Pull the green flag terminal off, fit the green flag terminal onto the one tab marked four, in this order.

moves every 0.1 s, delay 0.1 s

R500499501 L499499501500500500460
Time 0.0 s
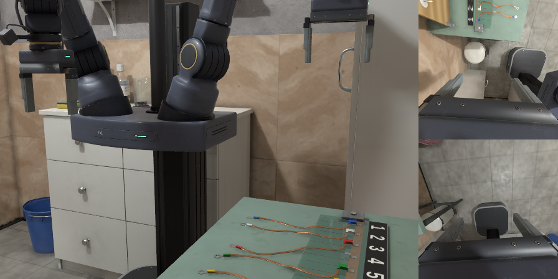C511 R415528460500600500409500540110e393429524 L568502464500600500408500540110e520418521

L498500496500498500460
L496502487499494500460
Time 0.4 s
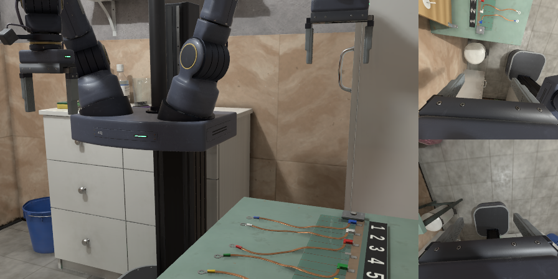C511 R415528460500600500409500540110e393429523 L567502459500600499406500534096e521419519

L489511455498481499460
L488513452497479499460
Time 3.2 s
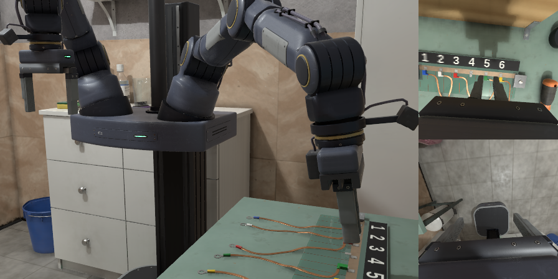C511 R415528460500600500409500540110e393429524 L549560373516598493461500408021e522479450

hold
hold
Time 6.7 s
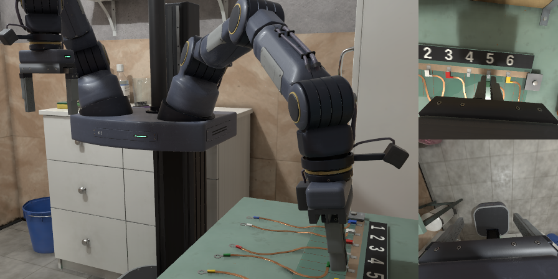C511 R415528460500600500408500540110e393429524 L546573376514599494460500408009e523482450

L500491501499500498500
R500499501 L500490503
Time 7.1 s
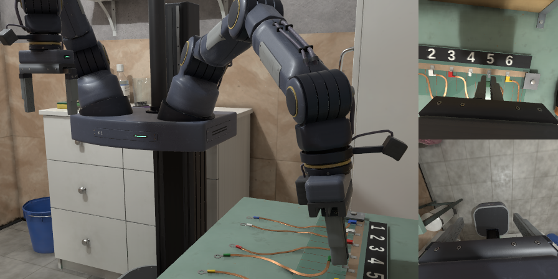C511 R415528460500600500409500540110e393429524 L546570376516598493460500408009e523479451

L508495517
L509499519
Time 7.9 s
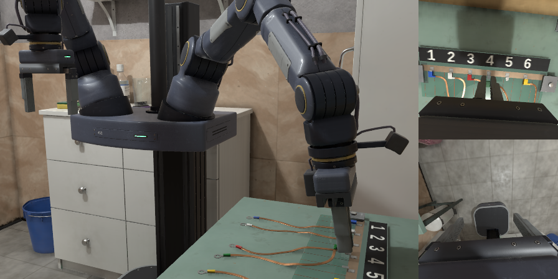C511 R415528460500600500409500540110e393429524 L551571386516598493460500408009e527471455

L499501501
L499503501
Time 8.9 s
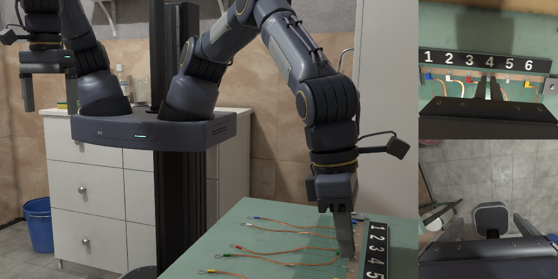C511 R415528460500600500409500540110e393429524 L552573385516598493460500408009e527472454

hold
L505498499499500498500
L507498498
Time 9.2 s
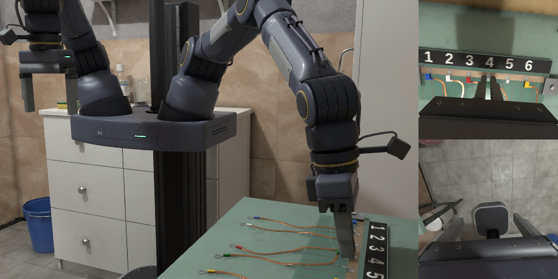C511 R415528460500600500409500540110e393429524 L552573385516598493460500408009e527473454

L509497498499500497500
L511497497498500497500
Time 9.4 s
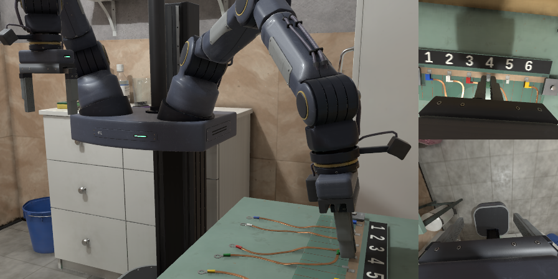C511 R415528460500600500409500540110e393429524 L552573385517598493460500409009e527473454

L512497496
L513496496
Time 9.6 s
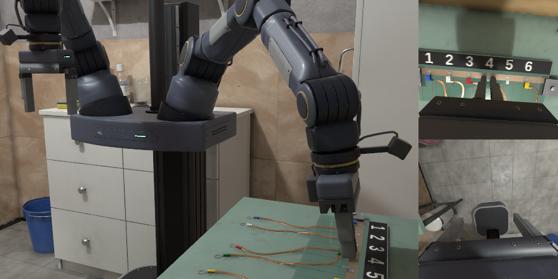C511 R415528460500600500409500540110e393429524 L552573385517598493460501409009e527473454

hold
L510497497
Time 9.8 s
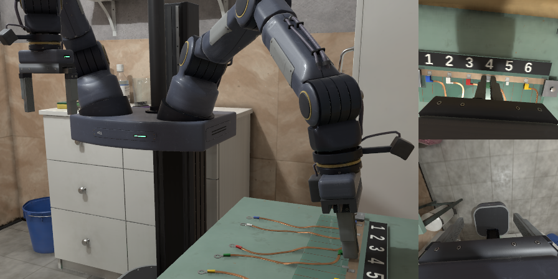C511 R415528460500600500409500540110e393429524 L553573385517598493459500409009e527474454

L506498499499500498500
L502499500499500499500
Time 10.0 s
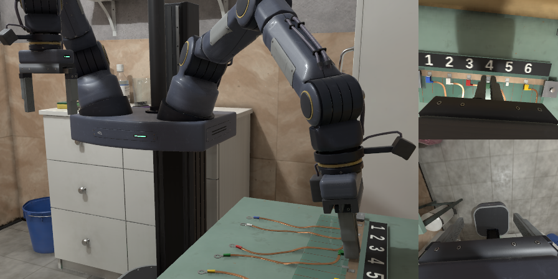C511 R415528460500600500409500540110e393429524 L553573385517598493459500409009e527474454

L499499502500500500500
L497500503500500501500
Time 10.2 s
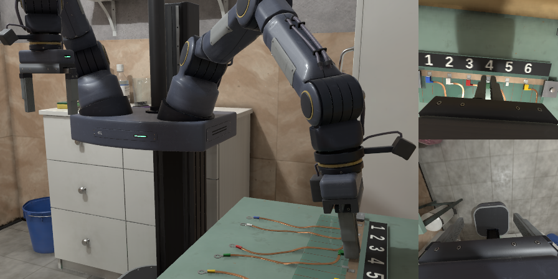C511 R415528460500600500408500540110e393429524 L553573385517598493460500409009e527474454

L497500503
R499499502 L497500503
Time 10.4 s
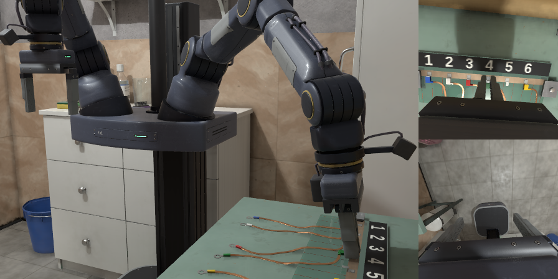C511 R415528459500600500408500540110e393429523 L553573385516598492460499409009e528474454

hold
L497500503501500501500
hold
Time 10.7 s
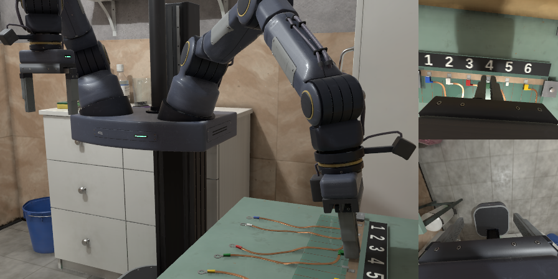C511 R415528460500600500409500540110e393429524 L553573385516598492460499409009e527473454

hold
L498499502501500500500
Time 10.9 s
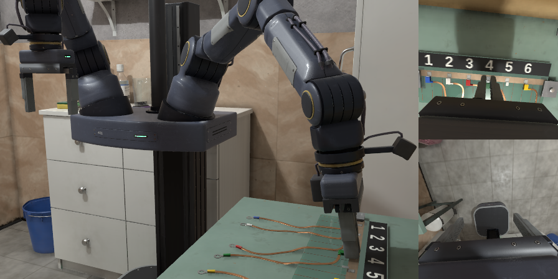C511 R415528460500600500409500540110e393429524 L553573385516598492460499408009e528473454

L499499502500500500515
L500499502500500500500
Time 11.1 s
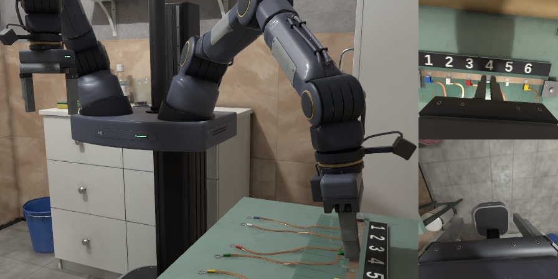C511 R415528460500600500409500540110e393429524 L553573385516598492460499408009e527474454

hold
R499500501
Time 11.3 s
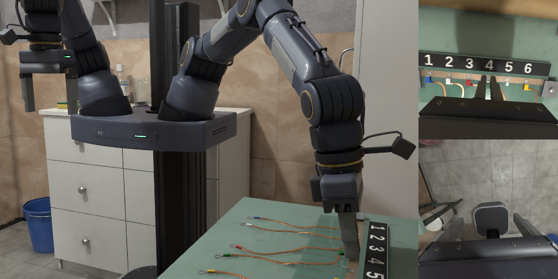C511 R415528460500600500409500540110e393429524 L553573385516598492460500408009e527473454

L499499501
hold
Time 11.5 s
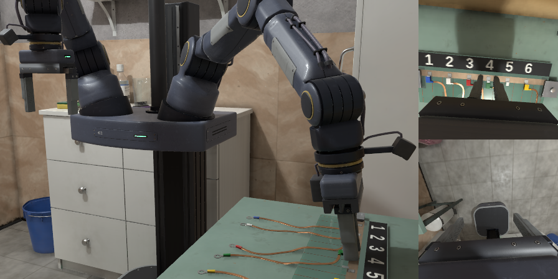C511 R415528460500600500409500540110e393429524 L553573385516598493460500408024e527474454

L499498501
L500493501
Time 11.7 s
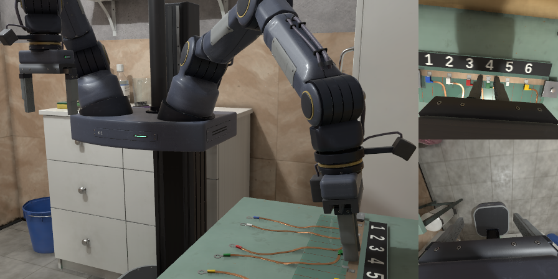C511 R415528460500600500409500540110e393429524 L553573385516598493460500408024e527474454

R500499502 L500485501
L498473502
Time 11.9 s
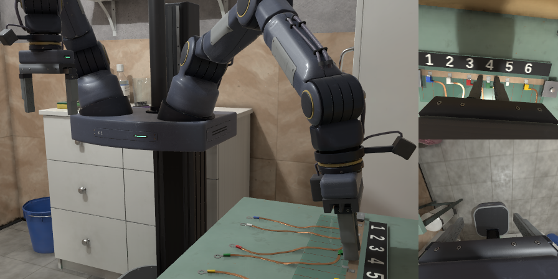C511 R415528459500600500409500540110e393429524 L553572385516598493460500408024e527473454

L496462503
L494456504
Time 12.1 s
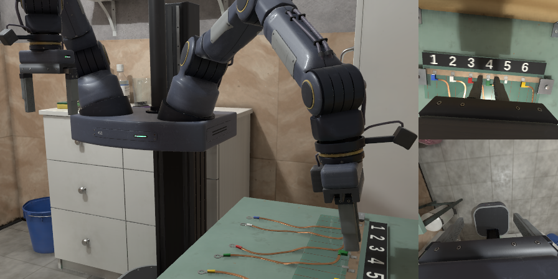C511 R415528460500600500409500540110e393429524 L553567385516598493460500408024e527470455

L492457504
L493466504e499482509
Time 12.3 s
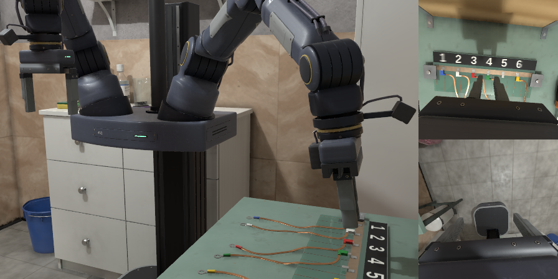C511 R415528460500600500409500540110e393429524 L552560385516598492460500408024e526464458

L495479503
L498490503
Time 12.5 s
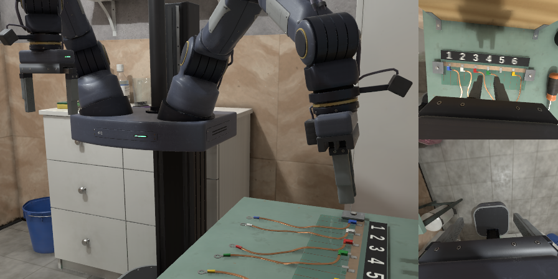C511 R415528460500600500409500540110e393429524 L551551386516598492460500408024e526459460

hold
L499499501
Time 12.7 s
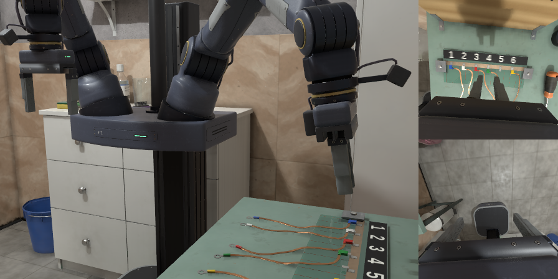C511 R415528460500600500409500540110e393429524 L550548386516598493460500408024e526458461

hold
L499500501500500500476
L497508502501500503500
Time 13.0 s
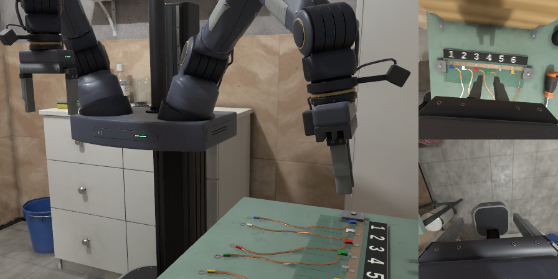C511 R415528460500600500409500540110e393429524 L550548386516598493460500408024e526458461

L494519503502500505500
L493532504503500507500
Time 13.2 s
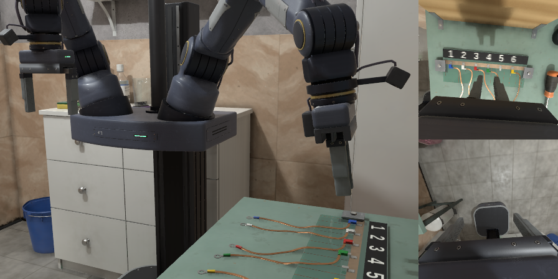C511 R415528460500600500409500540110e393429524 L549549386514599493460500408024e526459460

L491538504504500509500
L492539504504500509500
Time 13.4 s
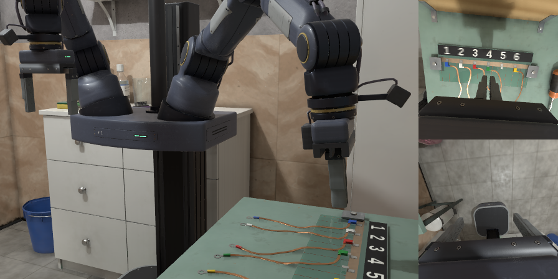C511 R415528460500600500409500540110e393429524 L548554387511599495460500408005e527463459

L494533503502500506500
L496524502501500503500
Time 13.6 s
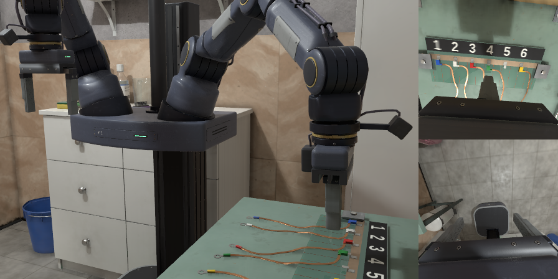C511 R415528460500600500409500540110e393429524 L546565387503600499460500408000e529470456

L499516502
L499507501
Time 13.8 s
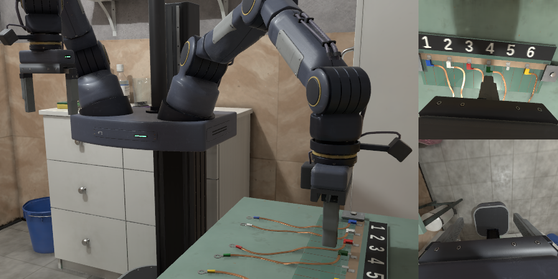C511 R415528460500600500409500540110e393429524 L545570388500600500460500408000e530474455

L500501501
hold
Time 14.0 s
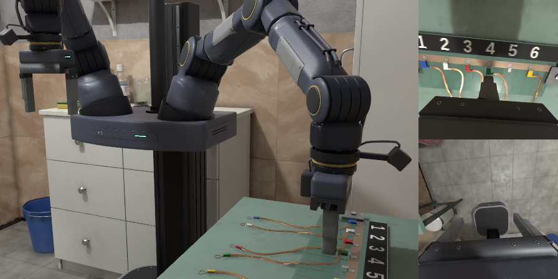C511 R415528460500600500409500540110e393429524 L545573388500600500460500408000e530476454

hold
L502498500
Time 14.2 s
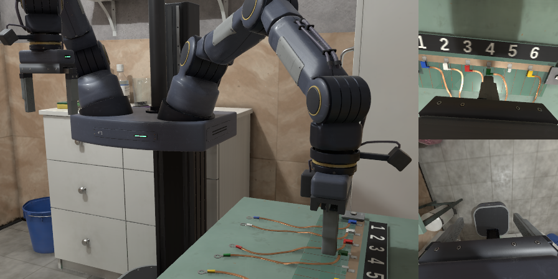C511 R415528460500600500409500540110e393429524 L545573388500600500460500408000e530476454

L505498499499500499500
L507499499499500498500
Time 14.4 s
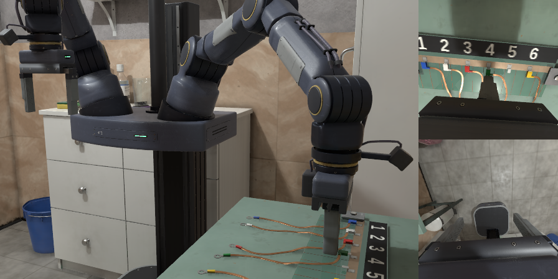C511 R415528460500600500409500540110e393429524 L546573387500600500460500408000e530476454

L509498499499500497500
L512498499
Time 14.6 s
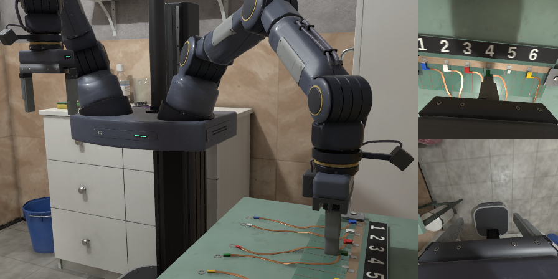C511 R415528460500600500409500540110e393429524 L546573387501600500460500408000e530476454

R500499501 L514498498498500497500
L514498498
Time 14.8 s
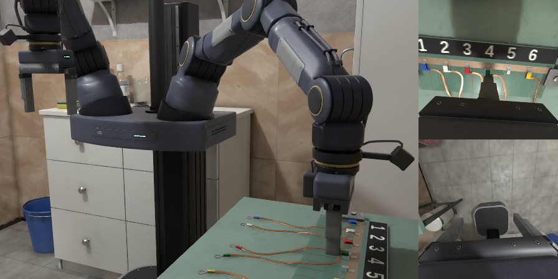C511 R414528460500600500409500540110e393429524 L547573387501600500460500409000e530477454

R501499501 L514498499
L515498498
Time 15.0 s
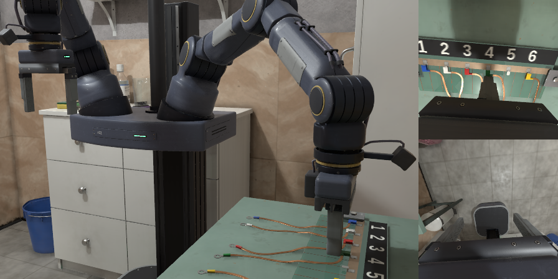C511 R414528460500600500409500540110e393429524 L547573387501600499459500409000e530477454

L516498498498499496500
hold
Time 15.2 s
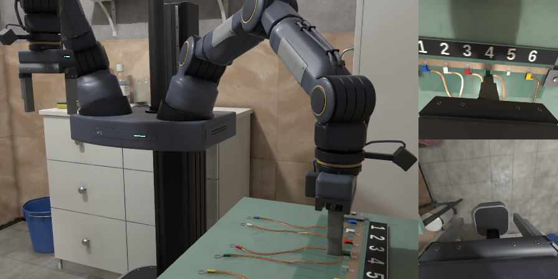C511 R414528460500600500409500540110e393429524 L547573387500600500459500409000e530478454

hold
L510498499499500497500
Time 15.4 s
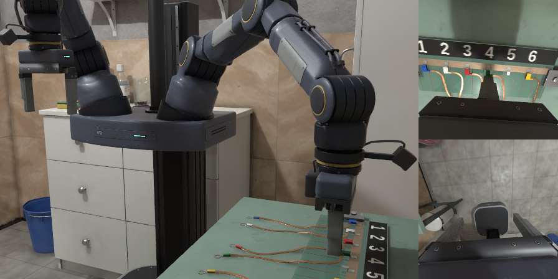C511 R414528460500600500409500540110e393429524 L547573387500600499459500409000e530477454

L505498500500500499500
R500499501 L502499501500499499500
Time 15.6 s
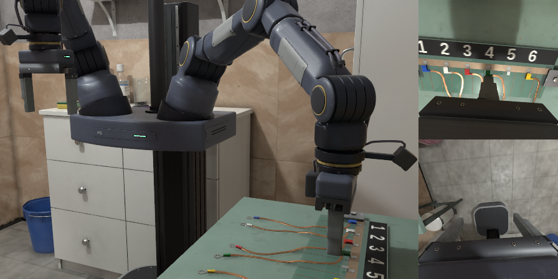C511 R415528460500600500408500540110e393429524 L547573387500600500459500409000e531477454

L499498502500499499500
R499500501 L499495503
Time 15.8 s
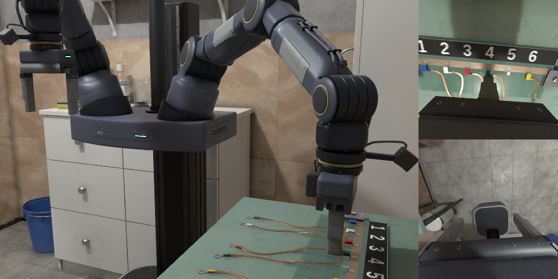C511 R415528460500600500408500540110e393429524 L547573387499600500460500408000e531477454

L500491501499500499521
R499499502 L502490499
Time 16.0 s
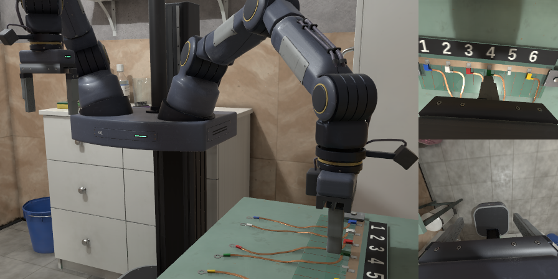C511 R415528459500600500408500540110e393429524 L547572387500600500460500408000e531477454

R498499502 L507492498500500500500
L512496496
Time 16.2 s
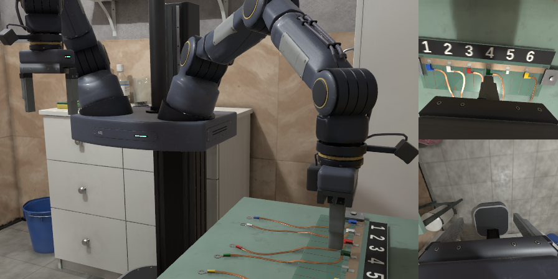C511 R415528460500600500409500540110e393429524 L547570387500600500460500408000e531475455

R501500501 L515500496
R501499501 L512503498
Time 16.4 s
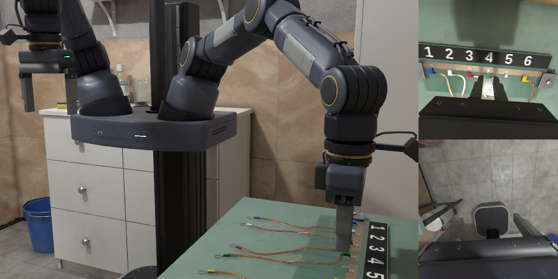C511 R415528460500600500409500540110e393429524 L551570385500600500460500408021e531478454

L506504499
L501505501
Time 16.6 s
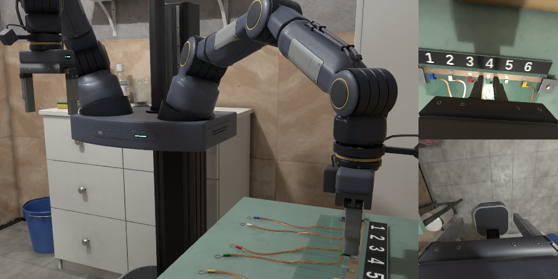C511 R415528460500600500409500540110e393429524 L553571385500600500460500408021e532481454

L500505501
L500503501
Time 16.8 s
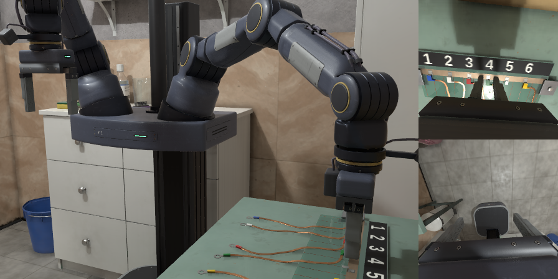C511 R415528460500600500409500540110e393429524 L553572385500600500460500408021e532482454

hold
L499499502
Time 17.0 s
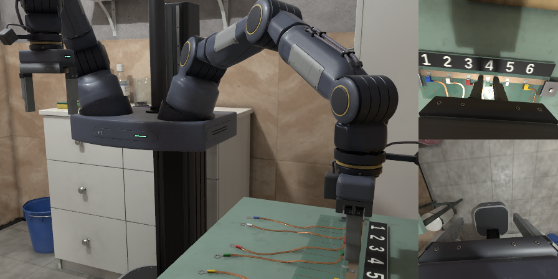C511 R415528460500600500409500540110e393429524 L553573385500600500460500408021e532483454

L499499502500500500479
hold
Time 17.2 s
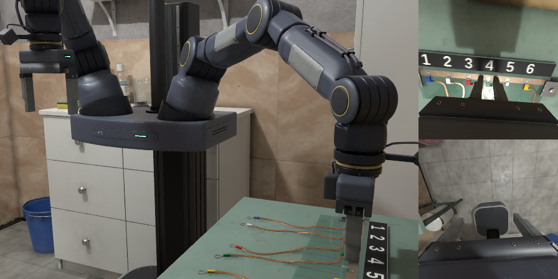C511 R415528460500600500409500540110e393429524 L553573385500600500460500408021e532483454

hold
hold
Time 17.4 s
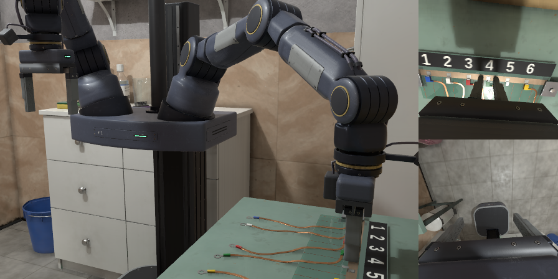C511 R415528460500600500409500540110e393429524 L553573385500600500460500408021e532483454

hold
hold
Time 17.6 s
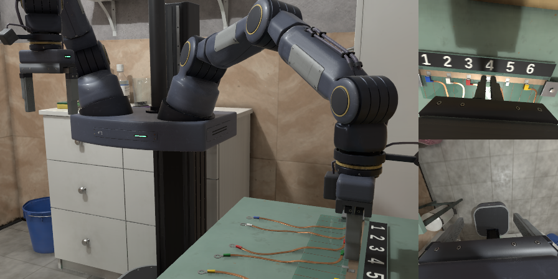C511 R415528460500600500409500540110e393429524 L553573385500600500460500408009e532483454

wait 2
L498498502
L496499502500500501500
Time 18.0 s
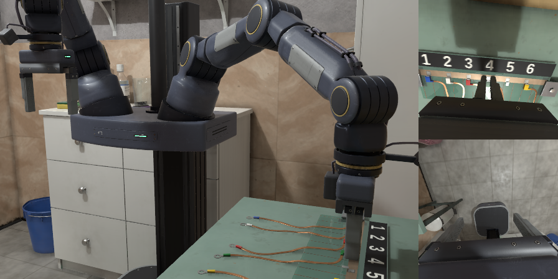C511 R415528460500600500409500540110e393429524 L553573385500600500460500408009e532483454

hold
hold
